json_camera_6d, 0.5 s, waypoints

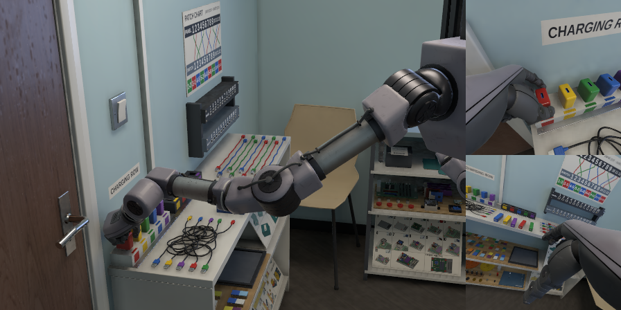R 433 -10 1866, -35 92 17, -84 -39 37, 96, tips 15 -12 123, 26 105 124, 5 106 125, -16 106 122, -40 102 103. L -274 215 1507, 18 64 75, 97 1 -24, 15, tips 21 -35 124, 25 -94 127, 5 -34 76, -11 -33 67, -26 -32 61. Base. Camera 785, -3 -94 -34
{"right": {"position": [0.433, -0.010, 1.866], "rotation": [-0.410, 0.013, -0.912, -0.842, -0.389, 0.373], "gripper": 0.096, "thumb": [0.015, -0.012, 0.123], "index": [0.026, 0.105, 0.124], "middle": [0.005, 0.106, 0.125], "ring": [-0.016, 0.106, 0.122], "little": [-0.040, 0.102, 0.103]}, "left": {"position": [-0.274, 0.215, 1.507], "rotation": [0.162, -0.770, 0.617, 0.970, 0.010, -0.243], "gripper": 0.015, "thumb": [0.021, -0.035, 0.124], "index": [0.025, -0.094, 0.127], "middle": [0.005, -0.034, 0.076], "ring": [-0.011, -0.033, 0.067], "little": [-0.026, -0.032, 0.061]}, "base": [0.000, 0.000, 0.000]}

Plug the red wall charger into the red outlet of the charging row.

{"right": {"position": [0.433, -0.010, 1.866], "rotation": [-0.410, 0.013, -0.912, -0.842, -0.390, 0.373], "gripper": 0.096, "thumb": [0.015, -0.012, 0.123], "index": [0.026, 0.105, 0.124], "middle": [0.005, 0.106, 0.125], "ring": [-0.016, 0.106, 0.122], "little": [-0.040, 0.102, 0.103]}, "left": {"position": [-0.267, 0.208, 1.520], "rotation": [0.244, -0.530, 0.812, 0.966, 0.060, -0.252], "gripper": 0.016, "thumb": [0.021, -0.034, 0.125], "index": [0.025, -0.095, 0.126], "middle": [0.005, -0.034, 0.076], "ring": [-0.010, -0.032, 0.068], "little": [-0.026, -0.032, 0.062]}, "base": [0.000, 0.000, 0.000]}
